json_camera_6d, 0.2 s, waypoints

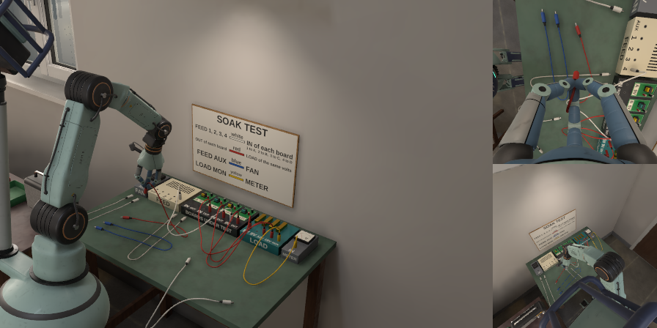R -363 72 1900, -25 80 54, 85 -9 52, 2, tips 0 -8 147, 6 5 147, -9 4 147. Base. Camera 1131, 3 -89 -45
{"arm": {"position": [-0.363, 0.072, 1.900], "rotation": [-0.469, -0.589, 0.658, 0.849, -0.093, 0.521], "gripper": 0.002, "thumb": [0.000, -0.008, 0.147], "index": [0.006, 0.005, 0.147], "middle": [-0.009, 0.004, 0.147]}, "base": [0.000, 0.000, 0.000]}

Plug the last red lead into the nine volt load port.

{"arm": {"position": [-0.340, 0.049, 1.878], "rotation": [-0.219, -0.568, 0.794, 0.970, -0.041, 0.238], "gripper": 0.000, "thumb": [0.000, -0.006, 0.146], "index": [-0.008, 0.000, 0.138], "middle": [-0.005, 0.003, 0.146]}, "base": [0.000, 0.000, 0.000]}
